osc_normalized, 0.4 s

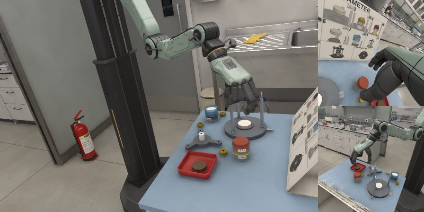R 725 -204 180, 0 0 -100, 90 -43 0, 74, tips 19 9 149, 30 101 150, 8 103 150, -13 48 80. Base. Camera 1067 -914 562, -65 65 -40, 75 64 -19

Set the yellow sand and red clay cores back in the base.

[0.074, -0.206, -0.378, 0.005, 0.018, -0.111, -0.19, 0.001, 0.011, 0.000, 0.000, -0.027, -0.001, 0.000, -0.027, 0.000, 0.000, 0.000, 0.000, 0.000, 0.000, 0.000]
